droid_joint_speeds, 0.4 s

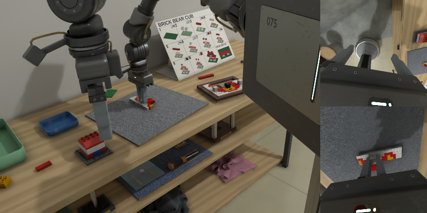R joints -43 118 -20 99 -22 12 -92, 325 -646 38, 0 0 -100, 43 -90 0, 15. L joints 143 -11 -134 93 -30 49 -159, 484 -23 331, 0 0 -100, 0 -100 0, 110. Torso joints 718. Base. Camera 474 467 594, -17 -87 -47, -97 24 -8

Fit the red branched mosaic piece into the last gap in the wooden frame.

[0.22, 0.04, -0.16, 0.08, -0.03, 0.03, 0.03, 1.00, 0.00, 0.01, 0.00, 0.01, 0.00, -0.01, 0.00, 0.00, 0.000, 0.000, 0.000, 0.000]
